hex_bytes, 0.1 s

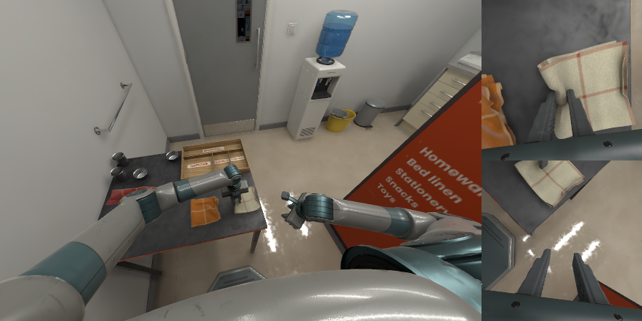R 207 694 279, -7 94 33, 63 -22 75, 40. L -24 821 388, 5 100 1, 98 -5 20, 21. Base. Head -12 50. Camera 1634, 0 77 64, 100 0 0

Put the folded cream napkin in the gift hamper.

800800800800800800B0480581380080A803803E27800800800800800
